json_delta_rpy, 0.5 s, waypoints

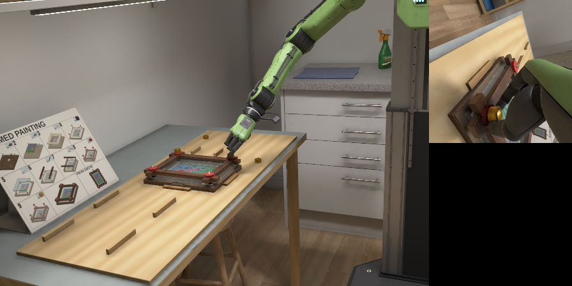R 326 -598 78, 7 -56 -83, 99 13 0, 9, tips 15 29 124, 16 62 125, 7 44 70, -10 40 61. Base. Camera 1850 87 648, -86 -42 -30, -42 91 -7

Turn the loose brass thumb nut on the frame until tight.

{"arm": {"position": {"x": 0.8, "y": -2.2, "z": 1.0}, "rotation": {"roll": 11.5, "pitch": 1.4, "yaw": -63.4}, "grip": 0.00, "thumb": {"thumb_x": 2.1, "thumb_y": 17.2, "thumb_z": -5.0}, "index": {"index_x": 2.6, "index_y": -16.5, "index_z": -5.6}, "middle": {"middle_x": 0.0, "middle_y": 0.0, "middle_z": -4.3}, "ring": {"ring_x": 0.0, "ring_y": 1.1, "ring_z": -4.3}}}
